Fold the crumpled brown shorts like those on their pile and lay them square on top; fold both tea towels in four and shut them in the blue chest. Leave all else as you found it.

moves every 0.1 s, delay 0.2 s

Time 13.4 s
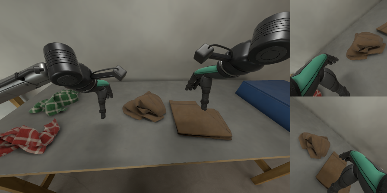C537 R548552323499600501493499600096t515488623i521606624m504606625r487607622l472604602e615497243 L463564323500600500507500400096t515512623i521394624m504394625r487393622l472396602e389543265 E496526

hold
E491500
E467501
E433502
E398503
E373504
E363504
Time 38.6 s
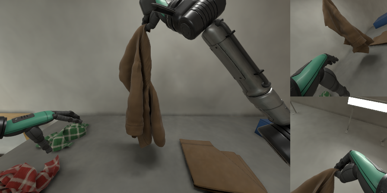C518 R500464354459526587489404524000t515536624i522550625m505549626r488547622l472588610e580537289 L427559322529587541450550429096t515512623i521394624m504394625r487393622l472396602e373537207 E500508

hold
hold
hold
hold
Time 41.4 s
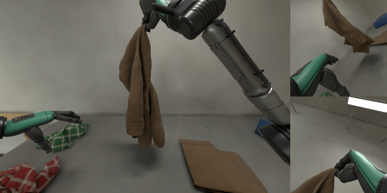C518 R500464354459526587489404524000t515536624i522550625m505549626r488547622l472588610e580537289 L427559322529587541450550429096t515512623i521394624m504394625r487393622l472396602e373537207 E500508

hold
hold
hold
hold
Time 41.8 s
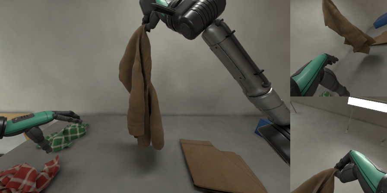C518 R500464354459526587489404524000t515536624i522550625m505549626r488547622l472588610e580537289 L427559322529587541450550429096t515512623i521394624m504394625r487393622l472396602e373537207 E500508

hold
hold
hold
hold
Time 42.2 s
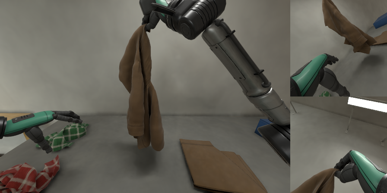C518 R500464354459526587489404524000t515536624i522550625m505549626r488547622l472588610e580537289 L427559322529587541450550429096t515512623i521394624m504394625r487393622l472396602e373537207 E500508

hold
hold
hold
hold
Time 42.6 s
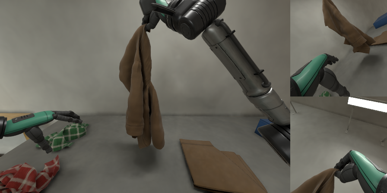C518 R500464354459526587489404524000t515536624i522550625m505549626r488547622l472588610e580537289 L427559322529587541450550429096t515512623i521394624m504394625r487393622l472396602e373537207 E500508

hold
hold
hold
hold
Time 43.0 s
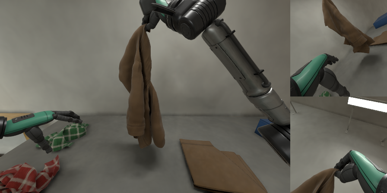C518 R500464354459526587489404524000t515536624i522550625m505549626r488547622l472588610e580537289 L427559322529587541450550429096t515512623i521394624m504394625r487393622l472396602e373537207 E500508

hold
hold
hold
hold
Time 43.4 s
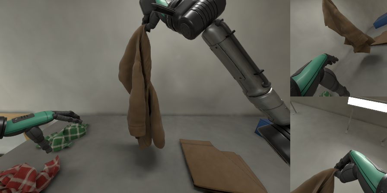C518 R500464354459526587489404524000t515536624i522550625m505549626r488547622l472588610e580537289 L427559322529587541450550429096t515512623i521394624m504394625r487393622l472396602e373537207 E500508

hold
hold
hold
hold
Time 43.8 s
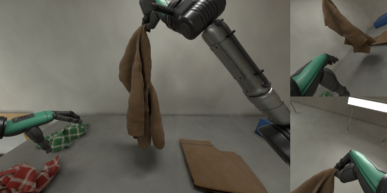C518 R500464354459526587489404524000t515536624i522550625m505549626r488547622l472588610e580537289 L427559322529587541450550429096t515512623i521394624m504394625r487393622l472396602e373537207 E500508

hold
hold
hold
hold
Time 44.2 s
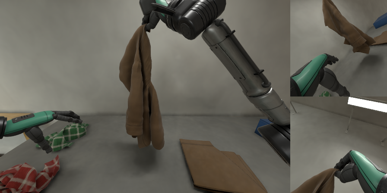C518 R500464354459526587489404524000t515536624i522550625m505549626r488547622l472588610e580537289 L427559322529587541450550429096t515512623i521394624m504394625r487393622l472396602e373537207 E500508

hold
hold
hold
hold
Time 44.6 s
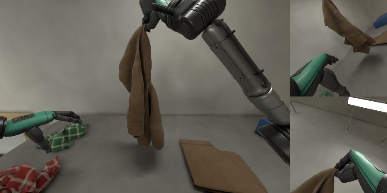C518 R500464354459526587489404524000t515536624i522550625m505549626r488547622l472588610e580537289 L427559322529587541450550429096t515512623i521394624m504394625r487393622l472396602e373537207 E500508

hold
hold
hold
hold
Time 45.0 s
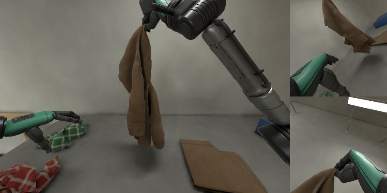C518 R500464354459526587489404524000t515536624i522550625m505549626r488547622l472588610e580537289 L427559322529587541450550429096t515512623i521394624m504394625r487393622l472396602e373537207 E500508

hold
hold
hold
hold
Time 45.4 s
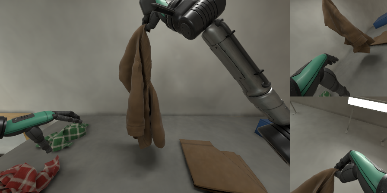C518 R500464354459526587489404524000t515536624i522550625m505549626r488547622l472588610e580537289 L427559322529587541450550429096t515512623i521394624m504394625r487393622l472396602e373537207 E500508

hold
hold
hold
hold
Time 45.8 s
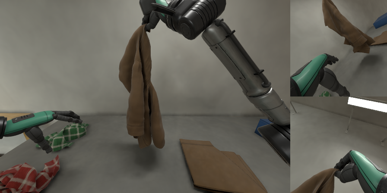C518 R500464354459526587489404524000t515536624i522550625m505549626r488547622l472588610e580537289 L427559322529587541450550429096t515512623i521394624m504394625r487393622l472396602e373537207 E500508

hold
hold
hold
hold
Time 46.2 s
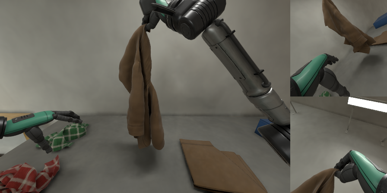C518 R500464354459526587489404524000t515536624i522550625m505549626r488547622l472588610e580537289 L427559322529587541450550429096t515512623i521394624m504394625r487393622l472396602e373537207 E500508

hold
hold
hold
hold
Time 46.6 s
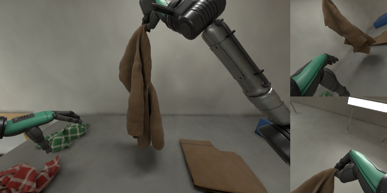C518 R500464354459526587489404524000t515536624i522550625m505549626r488547622l472588610e580537289 L427559322529587541450550429096t515512623i521394624m504394625r487393622l472396602e373537207 E500508

hold
hold
hold
hold
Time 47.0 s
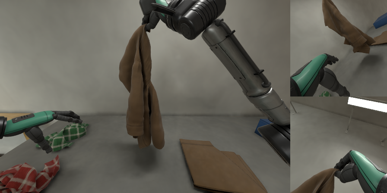C518 R500464354459526587489404524000t515536624i522550625m505549626r488547622l472588610e580537289 L427559322529587541450550429096t515512623i521394624m504394625r487393622l472396602e373537207 E500508

hold
hold
hold
hold
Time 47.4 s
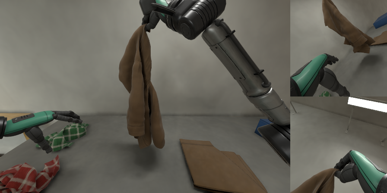C518 R500464354459526587489404524000t515536624i522550625m505549626r488547622l472588610e580537289 L427559322529587541450550429096t515512623i521394624m504394625r487393622l472396602e373537207 E500508

hold
L501500500
L504502502498499498500
L509505505495498494500
L515509509492498491500
L521513512489497487500
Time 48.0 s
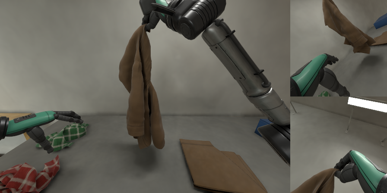C518 R500464354459526587489403524000t515536624i522550625m505549626r488547622l472588610e580537289 L429560323532587538453549427096t515512623i521394624m504394625r487393622l472396602e373537209 E500508

L527516514485496484500
L531518515482494480500
L536521516480493477500
L539523516478492475500
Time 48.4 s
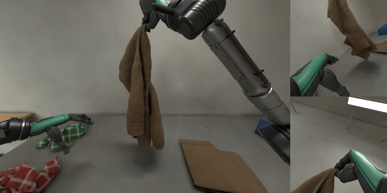C518 R500464354459526587489404524000t515536624i522550625m505549626r488547622l472588610e580537289 L440566328549584523467542415096t515512623i521394624m504394625r487393622l472396602e371540221 E500508

Re499500500 L540524515477491472500e505527535
L539524515475489470500e507534530
L537526514473488468500e510540526
L534525513473488469500e512541521
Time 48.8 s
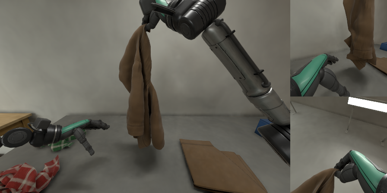C518 R500464354459526587489404524000t515536624i522550625m505549626r488547622l472588610e580537289 L457575334576565506490520403096t515512623i521394624m504394625r487393622l472396602e373551235 E500508

L527523511474488471500e513539514
L522522509475488473500e514537509
L517520507478489476500e513533504
L513517506482490480500e512528501
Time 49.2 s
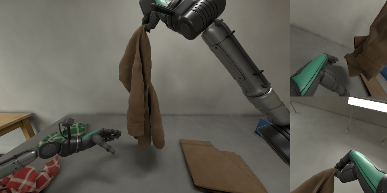C518 R500464354459526587489404524000t515536624i522550625m505549626r488547622l472588610e580537289 L469583338596529502507483402096t515512623i521394624m504394625r487393622l472396602e379567242 E500508

L509515504485492484500e510523499
L505509503489494488500e507515499
L502505502494497494500e504508499
L501501500498499498500
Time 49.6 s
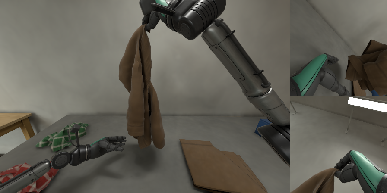C518 R500464354459526587489404524000t515536624i522550625m505549626r488547622l472588610e580537289 L474588341599507509511460409096t515512623i521394624m504394625r487393622l472396602e383577242 E500508

hold
L500500499
hold
hold
